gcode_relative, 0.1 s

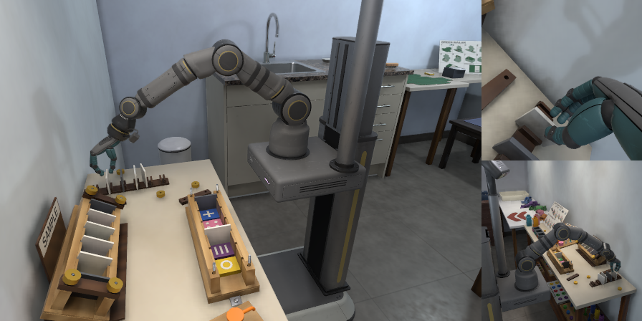R 653 -41 75, 1 0 -100, 100 5 1, 13, tips 13 27 105, 20 52 105, 5 52 105. Base. Camera 505 902 540, -26 -86 -44, -96 29 1

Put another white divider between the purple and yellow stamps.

G91 G1 X0.1 Y0.1 Z-2.2 A0.0 B0.0 C0.0 S4.7
M100 (thumb) 0.0 1.7 0.0
M100 (index) 0.0 -1.9 0.1
M100 (middle) 0.0 -1.9 0.0
